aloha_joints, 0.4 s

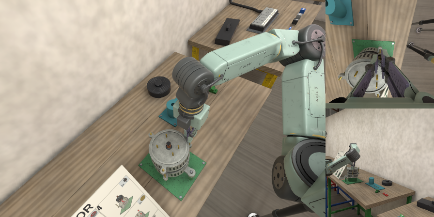R joints 52 117 -60 125 -51 96 156, 516 121 181, 0 1 -100, -96 -28 0, 6. Torso joints 619. Base. Camera 311 326 700, 53 -31 -79, -61 -79 -10
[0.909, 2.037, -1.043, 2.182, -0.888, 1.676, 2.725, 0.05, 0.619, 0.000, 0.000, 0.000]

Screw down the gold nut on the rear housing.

[0.807, 1.898, -0.981, 2.167, -0.945, 1.824, 2.206, 0.14, 0.617, 0.000, 0.000, 0.000]
